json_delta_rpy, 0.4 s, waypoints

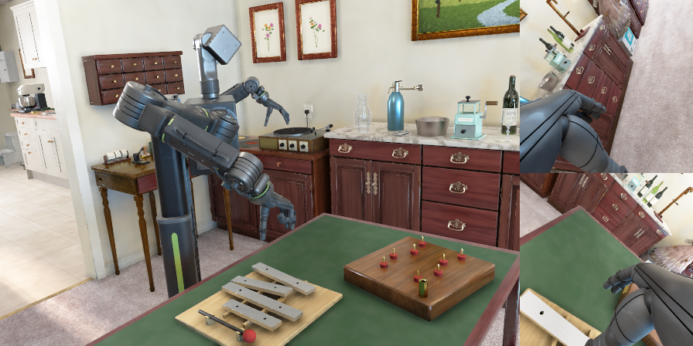R 191 -476 153, 0 0 -100, 80 60 1, 78, tips 13 -7 104, 20 82 106, 5 85 105, -8 34 56, -18 33 50. L 319 454 282, 0 0 -100, -100 0 0, 81, tips 13 10 103, 18 -89 104, 3 -90 105, -11 -90 102, -24 -88 86. Base. Camera 87 -1487 568, 7 96 -25, 99 -9 -7

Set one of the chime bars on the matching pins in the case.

{"right": {"position": {"x": -0.1, "y": 0.0, "z": -33.2}, "rotation": {"roll": -0.1, "pitch": 0.0, "yaw": 0.0}, "grip": 0.52, "thumb": {"thumb_x": 0.0, "thumb_y": 18.6, "thumb_z": 0.6}, "index": {"index_x": 0.0, "index_y": -14.7, "index_z": 0.0}, "middle": {"middle_x": 0.0, "middle_y": -19.3, "middle_z": 0.0}, "ring": {"ring_x": 0.0, "ring_y": 0.1, "ring_z": 0.0}, "little": {"little_x": 0.2, "little_y": 0.1, "little_z": -0.1}}, "left": {"position": {"x": 0.0, "y": -0.3, "z": 0.1}}}
